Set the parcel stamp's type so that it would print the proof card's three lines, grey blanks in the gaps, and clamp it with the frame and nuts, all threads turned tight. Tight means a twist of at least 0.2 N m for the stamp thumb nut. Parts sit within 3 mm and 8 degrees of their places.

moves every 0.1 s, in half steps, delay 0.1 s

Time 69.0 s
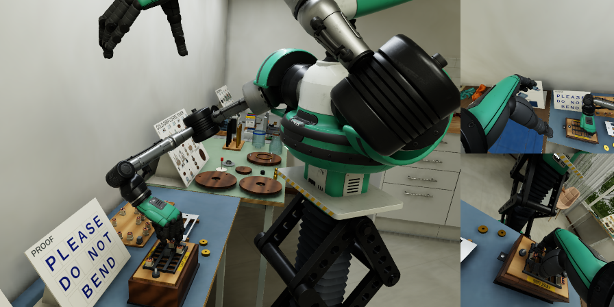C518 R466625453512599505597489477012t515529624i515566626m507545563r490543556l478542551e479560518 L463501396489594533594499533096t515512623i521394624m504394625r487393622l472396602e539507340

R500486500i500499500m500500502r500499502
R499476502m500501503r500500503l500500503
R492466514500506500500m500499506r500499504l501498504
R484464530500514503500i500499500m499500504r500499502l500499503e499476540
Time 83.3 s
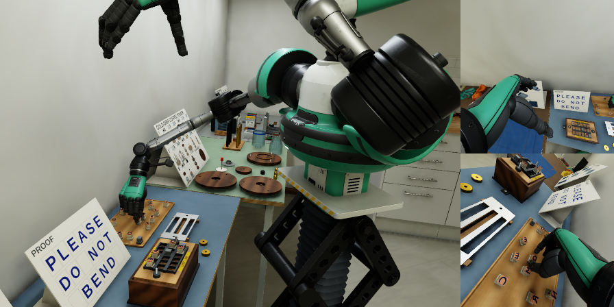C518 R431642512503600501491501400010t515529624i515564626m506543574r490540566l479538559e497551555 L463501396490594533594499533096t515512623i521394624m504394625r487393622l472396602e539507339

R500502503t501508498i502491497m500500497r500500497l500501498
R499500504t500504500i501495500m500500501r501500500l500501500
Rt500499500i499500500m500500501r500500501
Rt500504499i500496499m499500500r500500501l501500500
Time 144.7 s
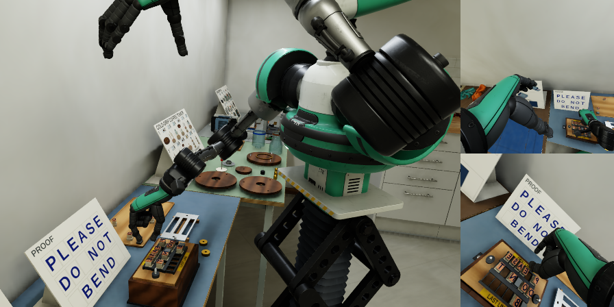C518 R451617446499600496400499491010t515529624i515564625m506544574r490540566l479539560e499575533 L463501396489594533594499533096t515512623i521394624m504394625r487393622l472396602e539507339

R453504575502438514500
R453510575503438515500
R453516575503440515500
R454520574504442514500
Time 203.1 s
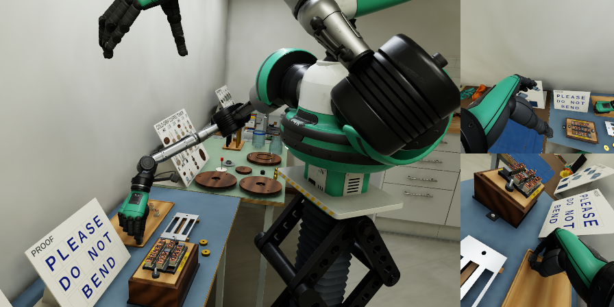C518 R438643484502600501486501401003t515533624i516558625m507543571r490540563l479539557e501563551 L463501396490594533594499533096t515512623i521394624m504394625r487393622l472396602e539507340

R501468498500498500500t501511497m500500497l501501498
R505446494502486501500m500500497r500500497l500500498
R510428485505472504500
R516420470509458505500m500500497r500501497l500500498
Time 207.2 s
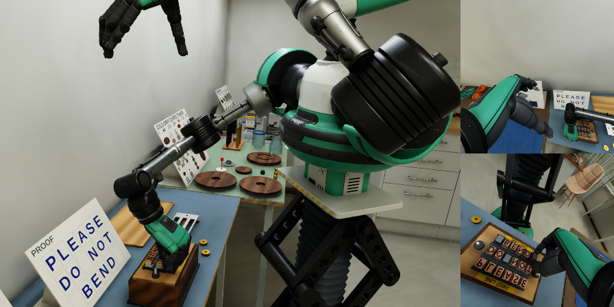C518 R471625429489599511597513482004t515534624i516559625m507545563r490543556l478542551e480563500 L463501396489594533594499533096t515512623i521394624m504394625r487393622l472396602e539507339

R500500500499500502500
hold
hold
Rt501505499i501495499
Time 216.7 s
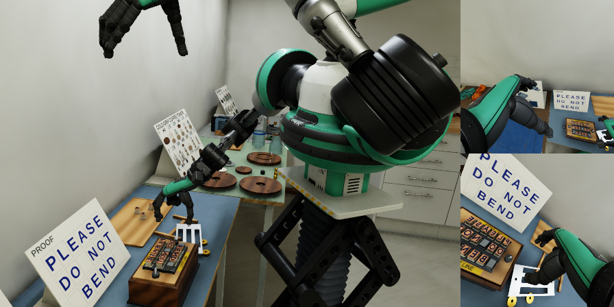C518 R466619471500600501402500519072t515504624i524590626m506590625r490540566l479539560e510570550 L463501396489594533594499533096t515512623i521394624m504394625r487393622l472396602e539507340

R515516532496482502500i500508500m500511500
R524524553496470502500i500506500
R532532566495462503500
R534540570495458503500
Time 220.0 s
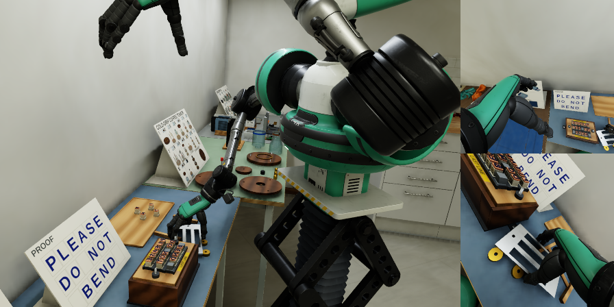C518 R476645491496600500405496468080t515501625i524597626m506595625r490540564l479539558e517550568 L463501396489594533594499533096t515512623i521394624m504394625r487393622l472396602e539507340

R500496500t501512500i499489501m500494500r500500497l501501497
R500494500t501513500r500500497
R500486500r500500497l500500498
R500480500r500500497l500500498
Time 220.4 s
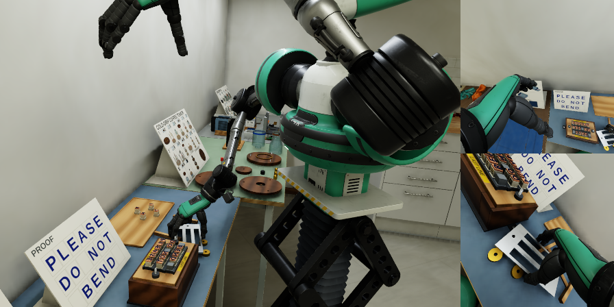C518 R476644491496600500405496468078t515501625i524596626m506593626r490540561l479540555e517550568 L463501396490594533594499533096t515512623i521394624m504394625r487393622l472396602e539507340

R500472500
R500466500r500501497l500501498
R500470500
R500478500
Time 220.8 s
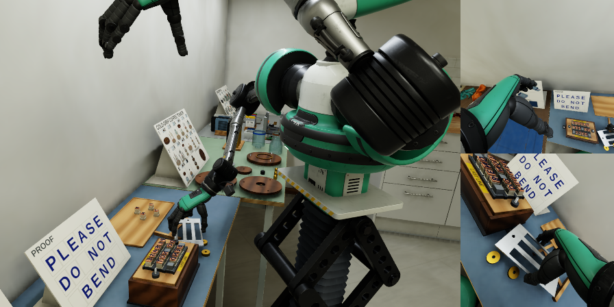C518 R475637491496600500405496468078t515501625i524596626m506593626r491541557l479540552e516545570 L463501396489594533594499533096t515512623i521394624m504394625r487393622l472396602e539507340

R500488500r499501499l500501499
hold
R500498500
Rr500501499
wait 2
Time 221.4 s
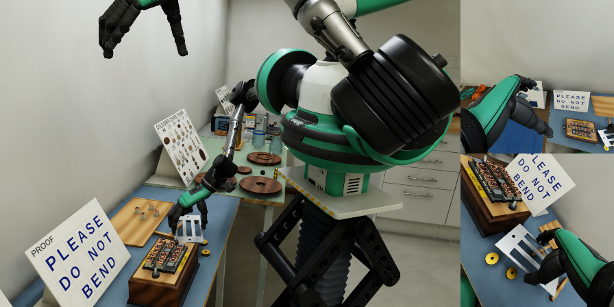C518 R475636491496600500405496468078t515501625i524596626m506593626r490542556l478541551e515543570 L463501396489594533594499533096t515512623i521394624m504394625r487393622l472396602e539507340

hold
R500484500
R502464501
R500438503501504498500
R501422498501508498500
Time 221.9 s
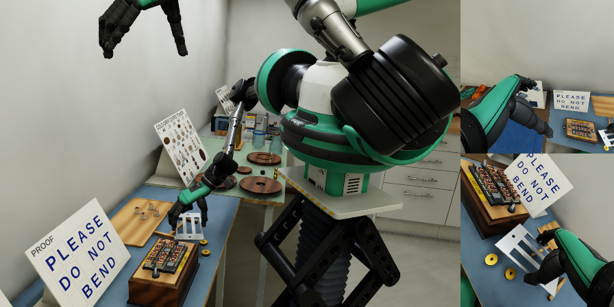C518 R476631491496600500405496468078t515501625i524595626m506593626r490543556l478541551e514537571 L463501396490594533594499533096t515512623i521394624m504394625r487393622l472396602e539507340

R496428476500512497500
R491446450500514497500
R485470426500516497500e496610463
R483490412501516498500e491640437
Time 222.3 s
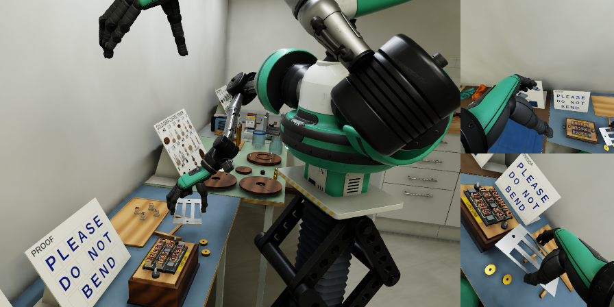C518 R474618486498600500403498476078t515501625i524595626m506593626r490543556l478541551e513539571 L463501396489594533594499533096t515512623i521394624m504394625r487393622l472396602e539507340

R482502407501516498500e486640415
R481502405500518497500e483620399
R482502407500518497500
R485500406500516497500
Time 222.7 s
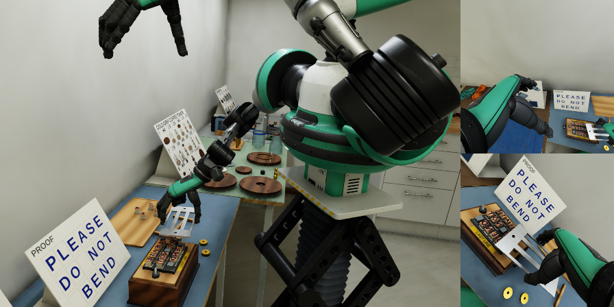C518 R470618466500600501401500488078t515501625i524595626m506593626r490543556l478541551e510567554 L463501396490594533594499533096t515512623i521394624m504394625r487393622l472396602e539507340

R488504416501512498500
R488506432501508498500
R491510457
R495512481499502502500
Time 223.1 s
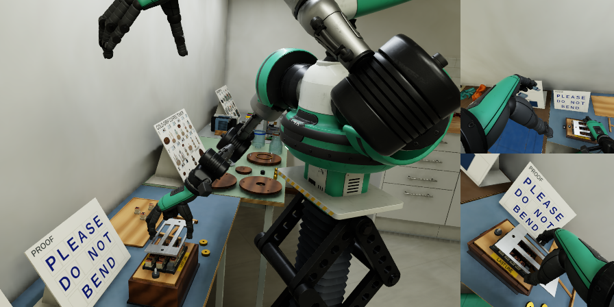C518 R467619447502600502400502498078t515501625i524595626m506593626r490543556l478541551e506581530 L463501396490594533594499534096t515512623i521394624m504394625r487393622l472396602e539507340

R499510494
hold
hold
hold
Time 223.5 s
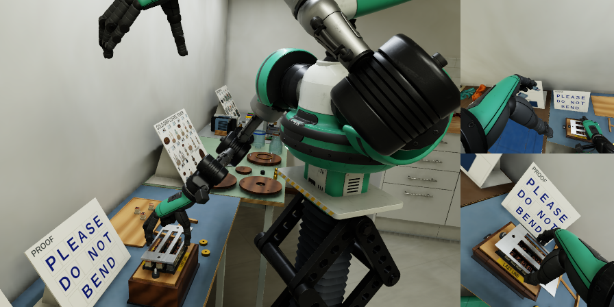C518 R467621446501600502400501499078t515501625i524595626m506593626r490543556l478541551e506582529 L463501396489594533594499533096t515512623i521394624m504394625r487393622l472396602e539507340

hold
hold
hold
R500500497
R499500494
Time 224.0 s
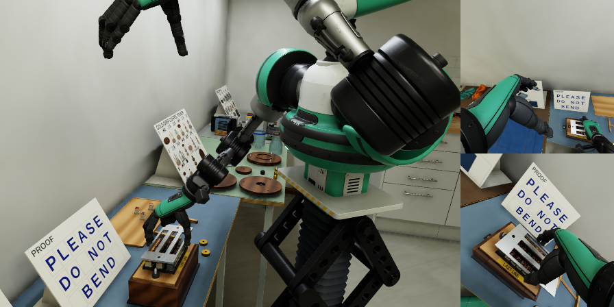C518 R467621446501600501400501499078t515501625i524595626m506593626r490543556l478541551e506581529 L463501396490594533594499533096t515512623i521394624m504394625r487393622l472396602e539507340

R499500492t502514501
R499500492
R499500492
R499500492
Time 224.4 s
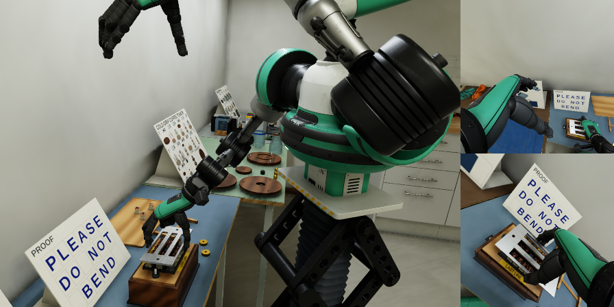C518 R466621444501600501400501499078t516501625i524595626m506593626r490543556l478541551e506582528 L463501396489594533594499533096t515512623i521394624m504394625r487393622l472396602e539507340

R499502492500500503500
R497502490
R499502489
R500502490
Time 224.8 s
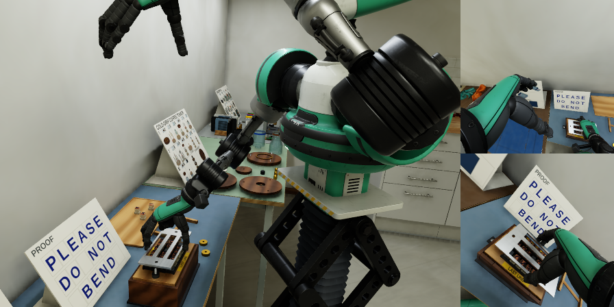C518 R466622442500600502400500499078t516501625i524595626m506593626r490543556l478541551e506583525 L463501396489594533594499533096t515512623i521394624m504394625r487393622l472396602e539507340

R499504494
hold
R500502500
R500502500
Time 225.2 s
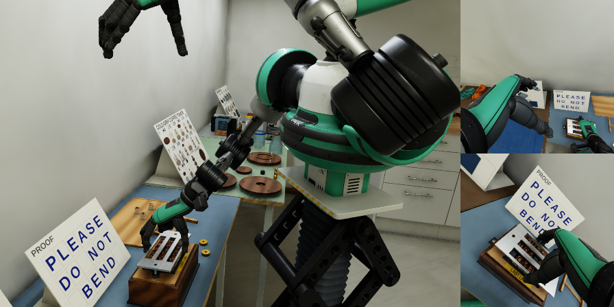C518 R466623441500600502400500499078t516501625i524595626m506593626r490543556l478541551e506583525 L463501396489594533594499533096t515512623i521394624m504394625r487393622l472396602e539507340

R500502500
R500502500
R500502500
R502502501t500513500
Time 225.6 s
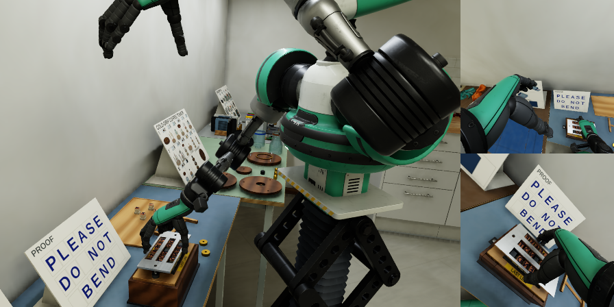C518 R466623441500600502400500499078t516501625i524595626m506593626r490543556l478541551e506583525 L463501396489594533594499533096t515512623i521394624m504394625r487393622l472396602e539507340

R502502501
R500504500
R500504500
R500506500e496498502
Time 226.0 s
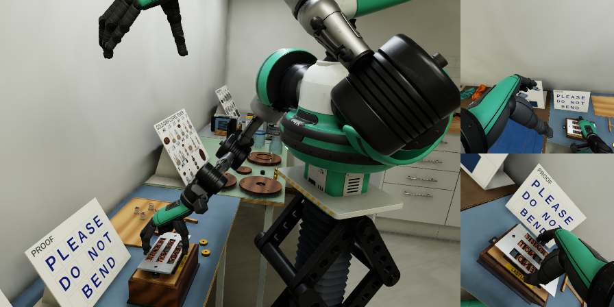C518 R466624441500600502400500499078t515501625i524595626m506593626r490543556l478541551e506583525 L463501396489594533594499533096t515512623i521394624m504394625r487393622l472396602e539507340

R500506500e496498502
R500506500e499500502
R500508500e502500501
R500508500
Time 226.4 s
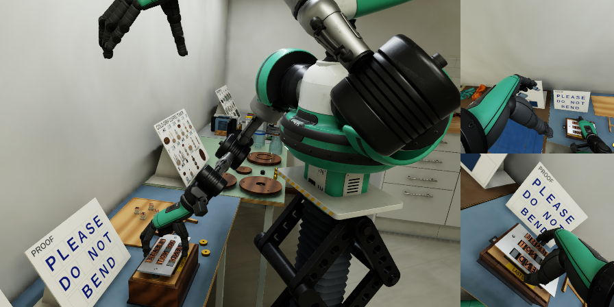C518 R466626441500600502400500499078t515501625i524595626m506593626r490543556l478541551e506583525 L463501396490594533594499533096t515512623i521394624m504394625r487393622l472396602e539507340

R501504498
R502502501
R502502501
hold
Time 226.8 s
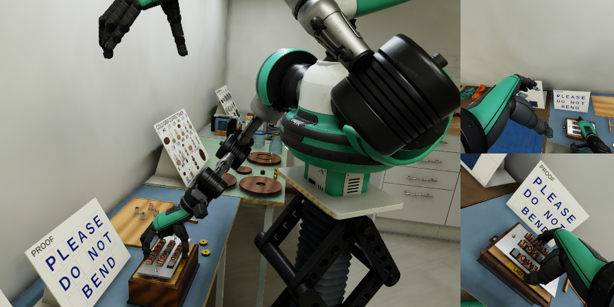C518 R466627441500600502400500499078t515501625i524595626m506593626r490543556l478541551e506583525 L463501396489594533594499533096t515512623i521394624m504394625r487393622l472396602e539507340

R500500500
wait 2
Rt500507501i500495501m500498500
Rt500501500i500500501m500500501
Rt500499500i500501500m500501500
Rt500499500i500501500m500502500
Rt500498500i500502500m500502500
Rt500497500i500503500m500503500
R500500500t500493500i500505500m500507500r500500503l500499502
Rr500499504l500498505
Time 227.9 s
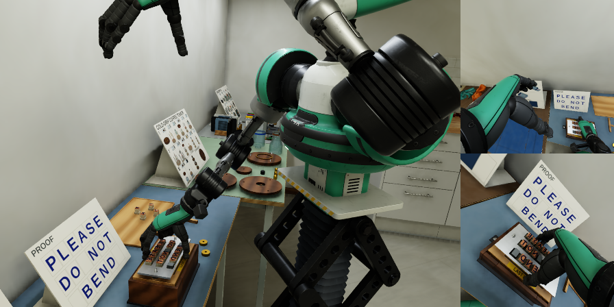C518 R466627441500600502400500499087t515497624i524600626m506597626r490543556l478541551e506583525 L463501396489594533594499533096t515512623i521394624m504394625r487393622l472396602e539507340

Ri500501500r500497504
Rr500498505
Rr500500504l501500502
Rr500500504
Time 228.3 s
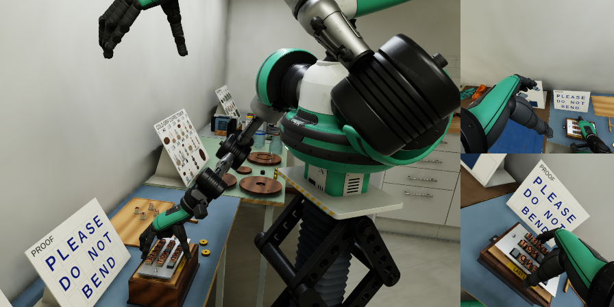C518 R466627441500600502400500499095t515492624i524602625m506602626r490540563l478539556e506583525 L463501396489594533594499533096t515512623i521394624m504394625r487393622l472396602e539507340

Rl501500502
R500498500r500500502l500500502
R500492500
R500482500r500500501l500500501
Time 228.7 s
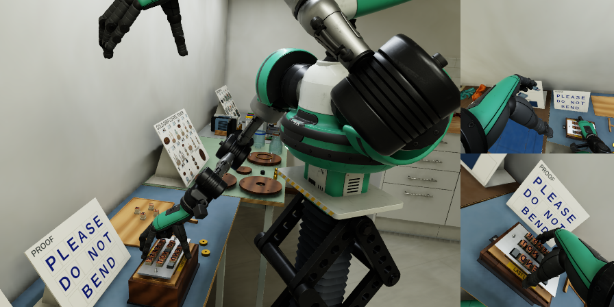C518 R466627441500600502400500499095t515492624i524602626m506602626r490540565l479539559e506583525 L463501396489594533594499533096t515512623i521394624m504394625r487393622l472396602e539507340

R502470501
R503458502
R504456511
R510464523
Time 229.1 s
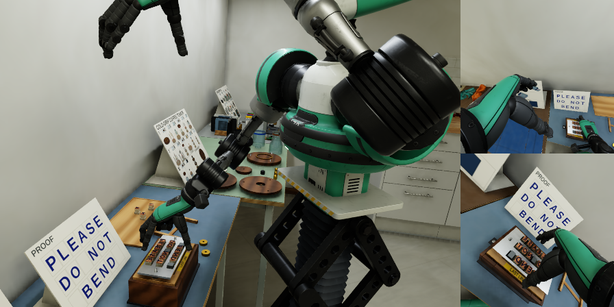C518 R466620441500600501400500499095t515492624i524602626m506602626r490540566l479539559e505583525 L463501396489594533594499533096t515512623i521394624m504394625r487393622l472396602e539507340

R512478527
R511490522
R506496515
hold
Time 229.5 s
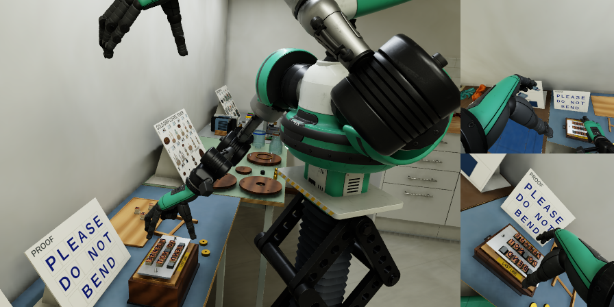C518 R468616447500600501400500499095t515492624i524602626m506602626r490540566l479539559e506581530 L463501396489594533594499533096t515512623i521394624m504394625r487393622l472396602e539507340

hold
hold
Rm500499499
Rt500499500i497501500m499483498
Rt500497499i494503499m499457484
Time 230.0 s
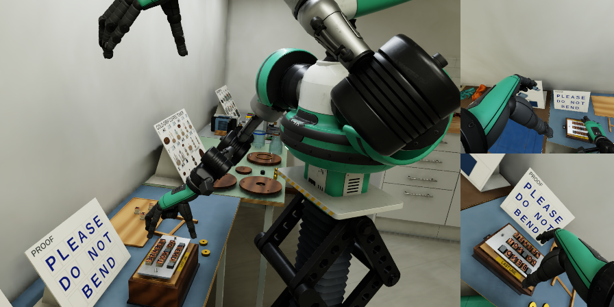C518 R468616447500600502400500499095t515492624i524602626m506601625r490540566l479539559e506581530 L463501396489594533594499533096t515512623i521394624m504394625r487393622l472396602e539507340

Rt500497499i493503498m500447461
Rt500497499i494503499m501463455
Rm501485467
hold
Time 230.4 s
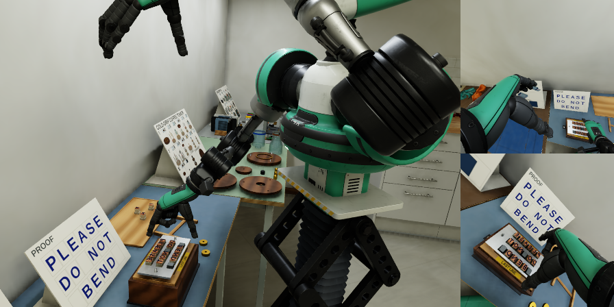C518 R468616447500600502400500499072t515488623i516605624m506545583r490540566l479539559e506581530 L463501396489594533594499533096t515512623i521394624m504394625r487393622l472396602e539507340

Rm500499495
hold
R503500505t500509501i500489502
R508500516t500515502i500483500
R514502531t500515499i500484496e505486535
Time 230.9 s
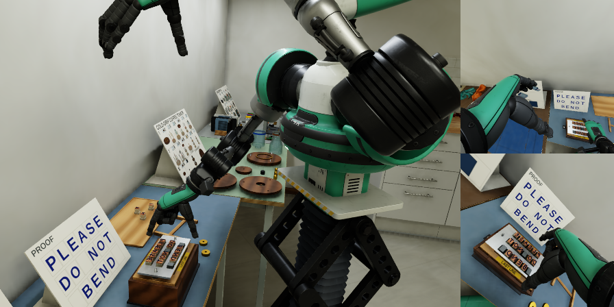C518 R469616448500600502400500499064t515493624i515599625m506543574r490540566l479539559e507581532 L463501396489594533594499533096t515512623i521394624m504394625r487393622l472396602e539507340

R521504550t500512493i500487488
R528514571499498502500t500511486i501488484
R536532590500496500500t501510484i501489488
R540550598500494500500t501510489i501495494
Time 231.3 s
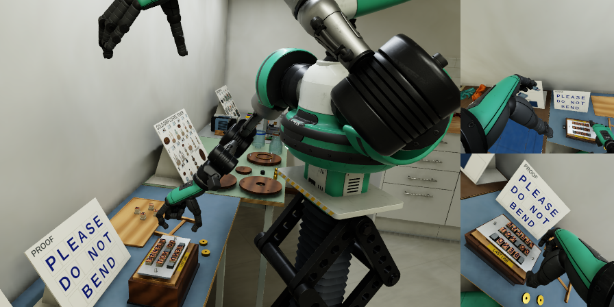C518 R473617458499600501400499498038t515509618i515580613m506543574r490540566l479539559e510576542 L463501396490594533594499533096t515512623i521394624m504394625r487393622l472396602e539507340

R539564595500492500500t500506495i500498499
R537572585500490500500i500497500
R534574576498490499500t500502499i500499500e513434551
R529570564498490499500t500503499i500497499m500500499r500500499
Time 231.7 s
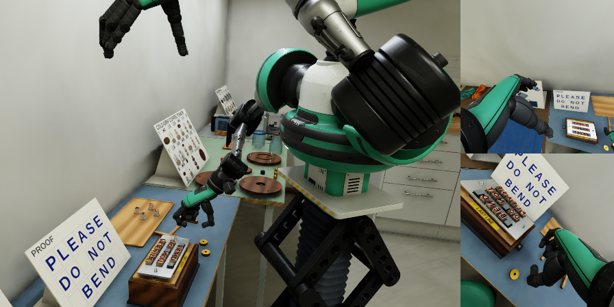C518 R481630478499600501400499492026t516518607i516574608m506543574r490540566l479539559e517561562 L463501396489594533594499533096t515512623i521394624m504394625r487393622l472396602e539507340

R521560547500492500500t500501500i500499500m500501500r499500500
R515546532501496498500i500498500r499500500
R509528517t501503499i501496499m500500498r500500499l500500499
R504516508500500500500t500499500i500499500m500499500r501500500l500500501
